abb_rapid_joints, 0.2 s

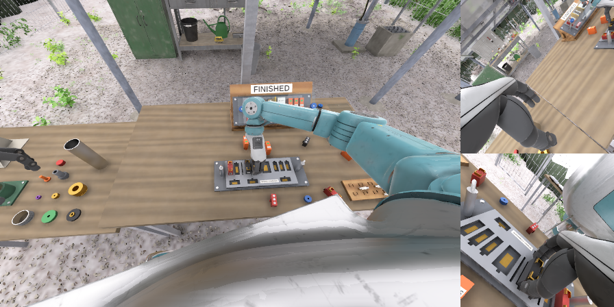R joints 57 36 -71 84 93 -102 -121, 366 -212 50, 0 0 -100, -97 24 0, 48, tips 16 16 124, 20 78 125, 4 79 125. L joints 63 99 -59 119 100 -50 -11, 388 400 263, 1 0 -100, -87 50 -1, 66, tips 15 -6 124, 21 -88 125, 4 -87 125. Torso joints 385. Base. Head -18 57. Camera 110 -22 588, 52 -17 -84, -31 -95 0
T_ROB_R: MoveAbsJ [56.9,36.3,-71.0,83.9,92.9,-101.9,-120.6], vmax, fine, tool0;
T_ROB_R: g_MoveTo 47.7;
T_ROB_R: Set_thumb [15.6,15.7,124.3];
T_ROB_R: Set_index [20.4,78.1,125.1];
T_ROB_R: Set_middle [3.6,78.6,125.0];
T_ROB_L: MoveAbsJ [62.6,98.8,-59.3,119.2,100.4,-50.4,-10.9], vmax, fine, tool0;
T_ROB_L: g_MoveTo 66.3;
T_ROB_L: Set_thumb [15.1,-6.1,124.2];
T_ROB_L: Set_index [21.3,-87.5,125.0];
T_ROB_L: Set_middle [4.2,-87.3,125.0];
Set_torso [385.3];
Set_base [0.0,0.0,0.0];
Set_head [-17.9,56.9];

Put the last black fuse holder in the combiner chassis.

T_ROB_R: MoveAbsJ [56.6,36.0,-71.2,83.3,92.5,-101.6,-121.2], vmax, fine, tool0;
T_ROB_R: g_MoveTo 33.2;
T_ROB_R: Set_thumb [18.5,50.5,114.3];
T_ROB_R: Set_index [20.1,55.1,119.4];
T_ROB_R: Set_middle [4.0,68.2,122.6];
T_ROB_L: g_MoveTo 66.4;
T_ROB_L: Set_thumb [14.9,-6.2,124.2];
T_ROB_L: Set_index [21.3,-87.6,125.0];
T_ROB_L: Set_middle [4.3,-87.3,125.0];
